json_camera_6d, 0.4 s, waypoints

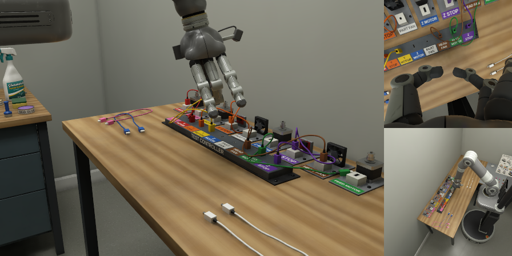R 56 -62 889, 25 93 26, 16 22 -96, 20, tips 0 -22 158, 30 125 156, 0 21 160, -30 116 165. Base. Camera 378, -1 -95 -31
{"arm": {"position": [0.056, -0.062, 0.889], "rotation": [0.954, -0.285, 0.090, 0.157, 0.223, -0.962], "gripper": 0.020, "thumb": [0.000, -0.022, 0.158], "index": [0.030, 0.125, 0.156], "middle": [0.000, 0.021, 0.160], "ring": [-0.030, 0.116, 0.165]}, "base": [0.000, 0.000, 0.000]}

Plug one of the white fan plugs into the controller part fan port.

{"arm": {"position": [0.058, -0.030, 0.823], "rotation": [0.982, 0.014, -0.186, -0.184, 0.228, -0.956], "gripper": 0.020, "thumb": [0.000, -0.022, 0.158], "index": [0.030, 0.125, 0.156], "middle": [0.000, 0.021, 0.159], "ring": [-0.030, 0.123, 0.159]}, "base": [0.000, 0.000, -0.001]}
